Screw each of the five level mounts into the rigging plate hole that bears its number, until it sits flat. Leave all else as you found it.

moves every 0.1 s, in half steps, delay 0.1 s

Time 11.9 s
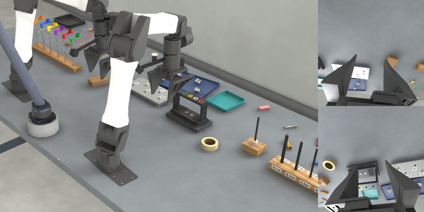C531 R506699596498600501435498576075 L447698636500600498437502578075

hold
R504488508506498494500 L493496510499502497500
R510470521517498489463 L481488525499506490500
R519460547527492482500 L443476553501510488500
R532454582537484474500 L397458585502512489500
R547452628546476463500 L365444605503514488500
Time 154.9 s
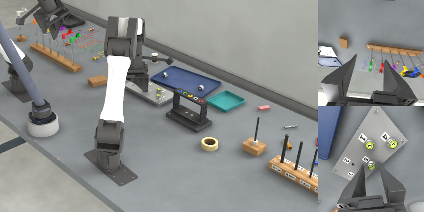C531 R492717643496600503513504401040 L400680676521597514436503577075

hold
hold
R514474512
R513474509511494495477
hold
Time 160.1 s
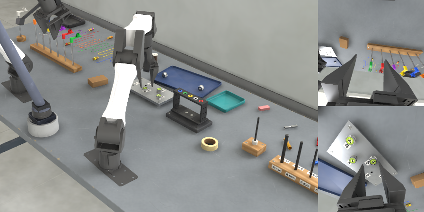C531 R492716645496600505404498472040 L400680676521597514436503577075

R509464537522304481500
R509460544524304482500
R508468539522304481500
R506476531518312483500
R509482516514352486500
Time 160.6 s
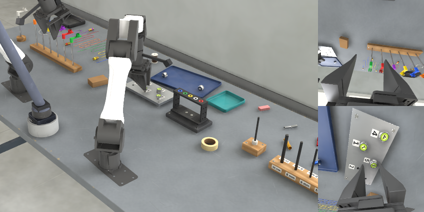C531 R492715644496600505478504403040 L400680676521597514436503577075

R509484504511400491500
R508478506
hold
hold
R511474512512492496477
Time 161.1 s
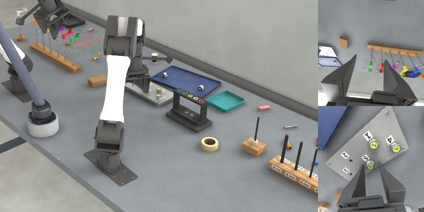C531 R492717643496600503528504404040 L400680676521597514436503577075

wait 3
R509474508509498497496
R509474508509498497496
R508478506508506498500
R496492492498544503500
R484508477487590508500
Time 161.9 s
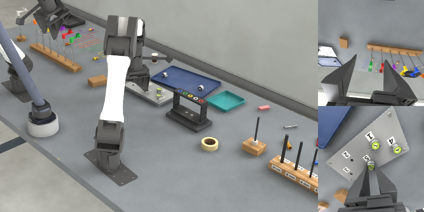C531 R492717643496600504530505405019 L400680676521597514436503577075

R479510474482632509500
R483510474479662510500
R485508476477678509500
R486506478480686508500
R484506484481692507500
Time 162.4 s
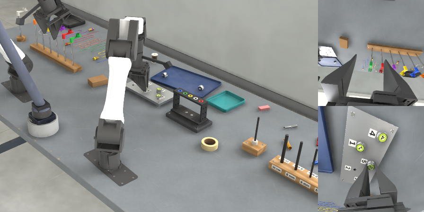C531 R491717643494600503461500408019 L400680676521597514436503577075

R482504491483692508500
R484504499487694508500
R487500508489694509500
R494486520499694509500
R503474531507694507500
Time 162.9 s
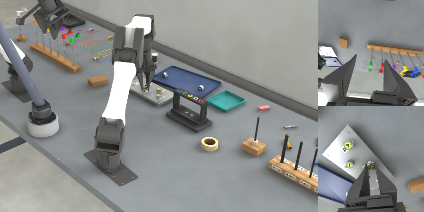C531 R491717643494600504401495488019 L400680676521597514436503577075

R510470536511694505500
R515472539511696505500
R518472538512696503500
R522474539511696505500
R527474539512696503500
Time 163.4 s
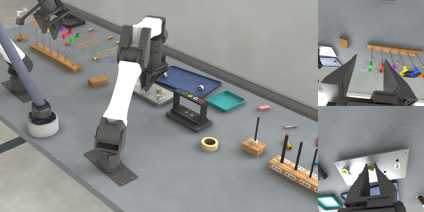C531 R492716644496600506442493581019 L400680676521597514436503577075

R528474538511698505500
R530474534511698505500
R529476529509690504500
R519478518509650501500
R512480508508602498521
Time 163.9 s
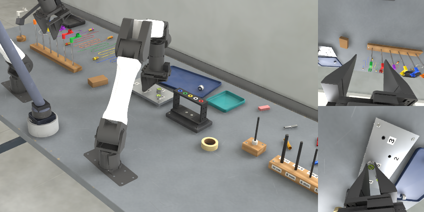C531 R492716644498600505541496591019 L400680676521597514436503577075

R508482506
hold
hold
R505478511509502494500
R496488495503460499500
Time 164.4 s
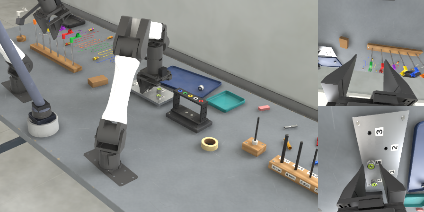C531 R493717644499600505568497573040 L400680676521597514436503577075

R488498482498412503500
R488498478498370503500
R490500479499340504500
R489510476497324505500
R487514469495314504500
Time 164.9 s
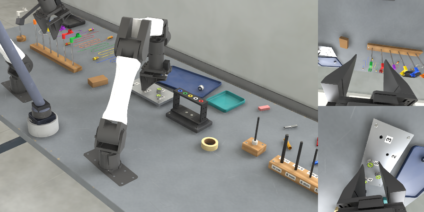C531 R492714644499600506523494597040 L400680676521597514436503577075

R490512472496310502500
R492508476497308501500
R493510486501306498500
R493512496502304497500
R498516496500304493500
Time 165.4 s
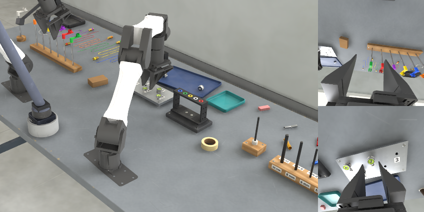C531 R493714645497600508430492571040 L400680676521597514436503577075

R505516496498304489500
R511500502502306482500
R513480516510306478500
R513476521513306477500
R511466527517304478500
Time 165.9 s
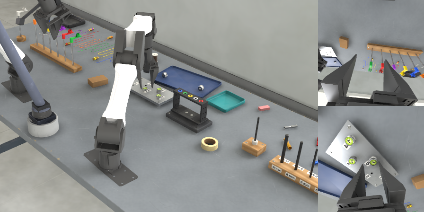C531 R492717645496600504404498472040 L400680676521597514436503577075

R510456538523304480500
R510458543525302481500
R508468539522304481500
R509478533518312481500
R511484517513352484500
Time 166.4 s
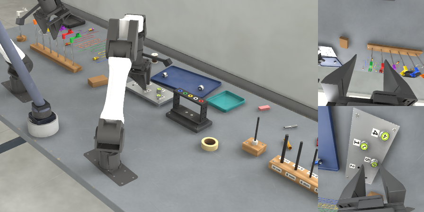C531 R492715644496600505478504403040 L400680676521597514436503577075

R514484504511400488500
R514478504
R515474510512468493500
hold
hold
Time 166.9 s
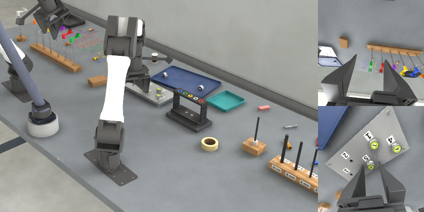C531 R492717643496600503528504404040 L400680676521597514436503577075

R512474511511496495476
hold
R513474509
hold
R510476507509506497500
R500490493499544502496
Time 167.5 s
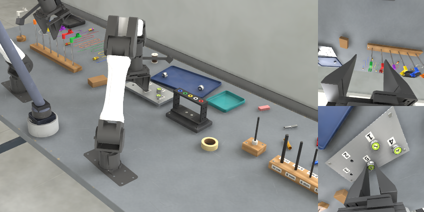C531 R493717643496600503530504405019 L400680676521597514436503577075

R487504479488590507500
R481508475483632508500
R480508477480662508500
R484506477481678507500
R487506479481688507500
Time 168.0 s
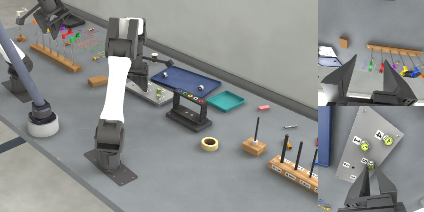C531 R491717643494600502479501402019 L400680676521597514436503577075

R487504487484690506500
R484504492486692507500
R484504502487694508500
R486502510490694508500
R496488521499694509500
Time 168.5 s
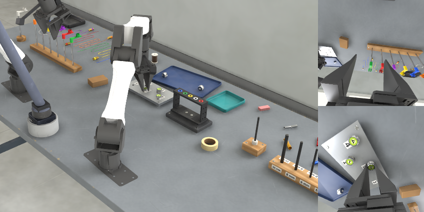C531 R491718643494600504406496468019 L400680676521597514436503577075

R503474531508694506500
R510472536509694504500
R515472542512696503500
R518474541512696503500
R523474542512696503500
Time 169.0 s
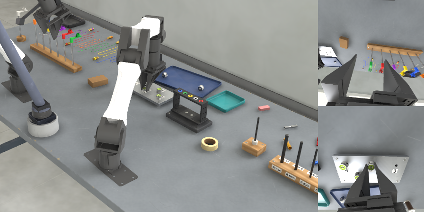C531 R492717644495600505426493567019 L400680676521597514436503577075

R528474541512698503500
R531474540512698503500
R534474535511698502500
R533474529511690502500
R523476520507650500500
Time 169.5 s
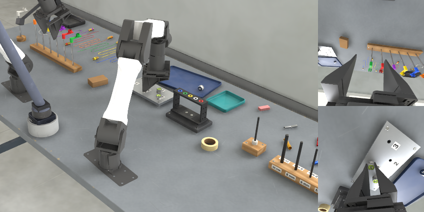C531 R492716644497600505522496597019 L400680676521597514436503577075

R513478509507602497521
R510478507
hold
hold
R507478507509502494500
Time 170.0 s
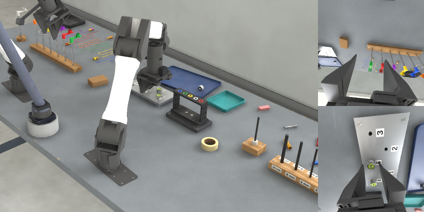C531 R492717644498600504567498574040 L400680676521597514436503577075

R498490492504460498500
R491500474498412503500
R490500472498370503500
R489496476499340504500
R492504480499324504500
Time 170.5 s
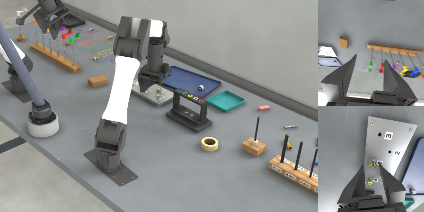C531 R492715643498600505541496591040 L400680676521597514436503577075

R489512473497314505500
R489512473498310503500
R492512476498308503500
R491510484500306500500
R492512497502304497500
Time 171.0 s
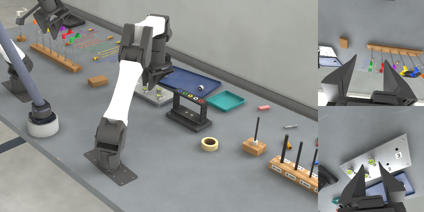C531 R493714644497600507446493584040 L400680676521597514436503577075

R495516497502304494500
R503516499499304490500
R510498507506306484500
R514480519512306479500
R514478522514306478500
